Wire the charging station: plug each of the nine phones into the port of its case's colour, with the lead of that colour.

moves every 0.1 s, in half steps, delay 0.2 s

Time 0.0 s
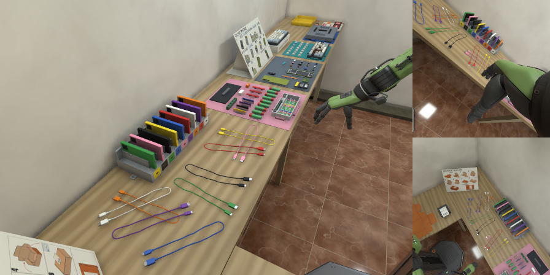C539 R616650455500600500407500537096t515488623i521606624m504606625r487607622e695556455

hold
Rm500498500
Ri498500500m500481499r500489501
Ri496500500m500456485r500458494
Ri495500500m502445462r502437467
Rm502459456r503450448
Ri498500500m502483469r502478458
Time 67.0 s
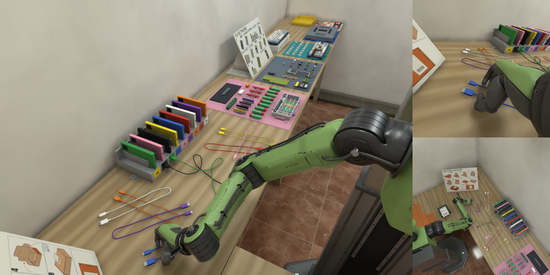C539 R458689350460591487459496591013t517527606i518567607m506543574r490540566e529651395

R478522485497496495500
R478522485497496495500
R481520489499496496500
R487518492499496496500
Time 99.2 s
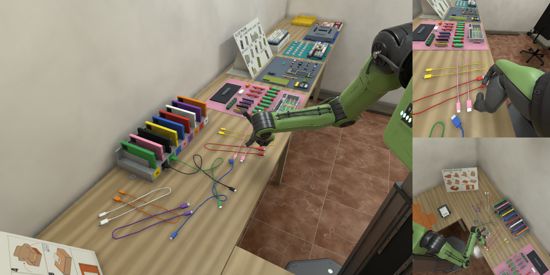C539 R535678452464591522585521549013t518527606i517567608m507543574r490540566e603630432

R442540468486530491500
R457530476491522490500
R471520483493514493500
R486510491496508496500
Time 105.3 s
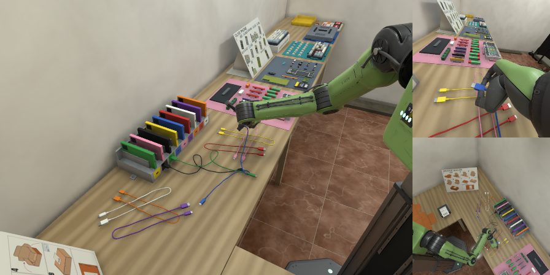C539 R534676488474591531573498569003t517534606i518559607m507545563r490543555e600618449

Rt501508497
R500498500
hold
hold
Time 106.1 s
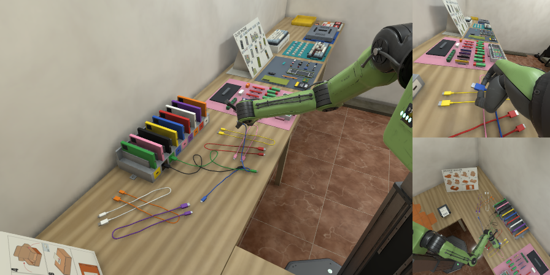C539 R531676489472591531570497572003t518534606i518559607m507545562r490543555e598617449

B532502562
B533502564
B529502559
B523501545
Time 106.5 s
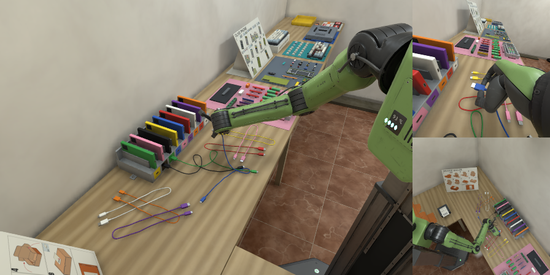C539 R496676469467591525557497582003t518534606i518559607m507545562r490543555e569617441

B514500527
R505500502
R506500504
hold
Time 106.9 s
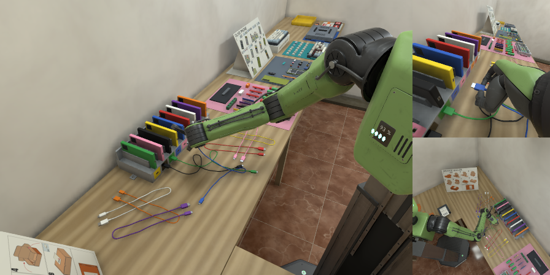C539 R479676456465591523549497587003t518534606i518559607m507545562r490543555e555617435

hold
hold
hold
R500508500e500508500
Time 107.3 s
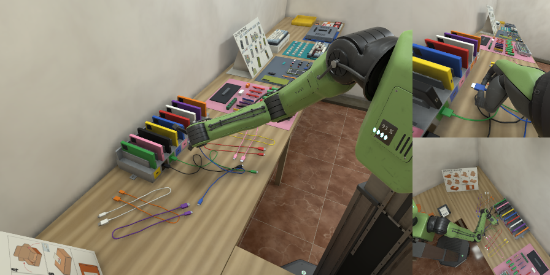C539 R480676457465591523549497587003t518534606i518559607m507545562r490543555e555617436

R503522501e500524500
R502540499e500538500
R499550498e499546498
R497550499e499548498
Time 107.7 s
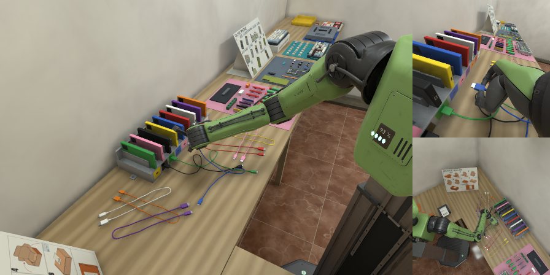C539 R481680457465591523549497587003t518534606i518559607m507545562r490543555e555622435

R499542498e498546501
R500528500e499532503
hold
R500500500
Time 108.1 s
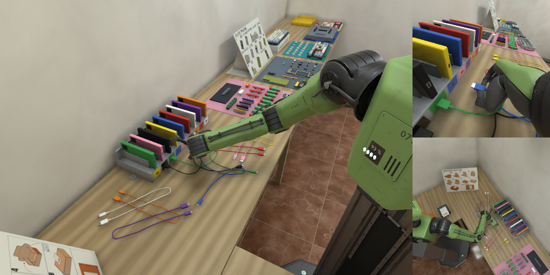C539 R480689457465591523549497587003t518534606i518559607m507545562r490543555e555631435

hold
hold
hold
hold
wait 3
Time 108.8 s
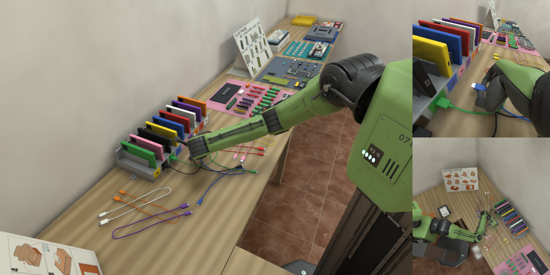C539 R480689457465591523549497587003t518534606i518559607m507545562r490543555e555631435

hold
R487504504498500501500
R471508509496502502500
R462510514496502502500
R462508514496500502500
R467506514496500500500
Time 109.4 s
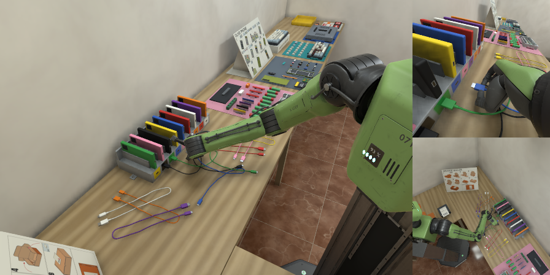C539 R476691458465591521550499587003t518534606i518559607m507545562r490543555e551631433

R474502510
R482500509
R488500508
R492498506
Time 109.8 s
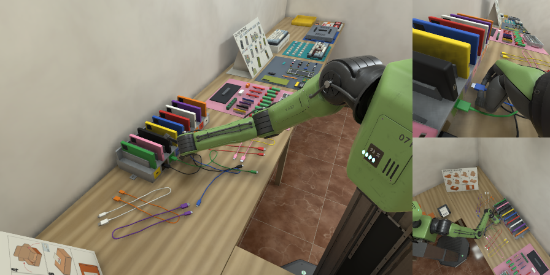C539 R470692461465592519550501587003t518534606i518559607m507545562r490543555e546631431

R493498503500500500500
R495498503
R494500501
Rt502509496i502491495
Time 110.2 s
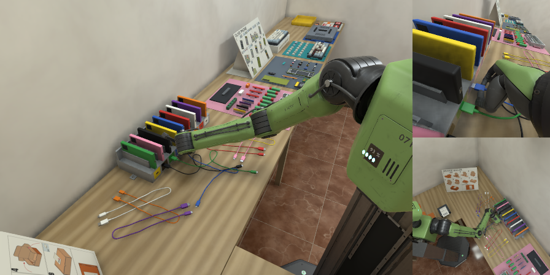C539 R468692462465592519550501587003t517534606i518559608m507545562r490543555e544630431

R496500502t503511495i502489494m500500501
Rt503512494i503488492
Rt503514493i503486491
Rt503516492i503485490
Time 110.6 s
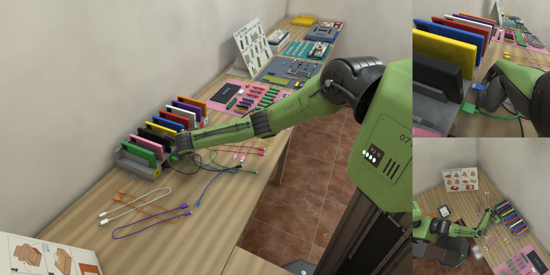C539 R469692462465592519550502587003t518534606i520559607m507545563r490543555e544630430

Rt503517491i502483489
R496498500
hold
Rt504520489i504482488
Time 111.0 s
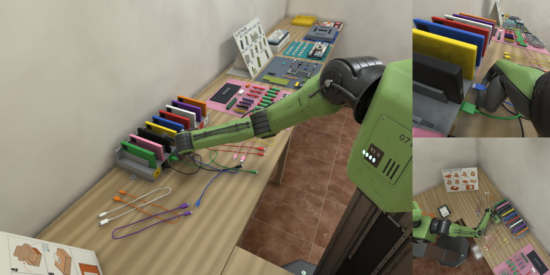C539 R468692462465592519550502587003t517534606i518559607m507545563r490543555e544630430

R496498500500500500500t504522487i504480486
R494498501500502500500t504523487i505479486
R492498502499504498500
R490498503497506499500
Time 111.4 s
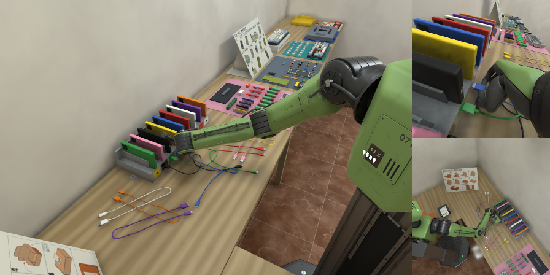C539 R468692462465592519550502586002t517535606i519559607m507545563r490543555e544630430

R487498504
R485498505498504501500
R485498505
R481498507
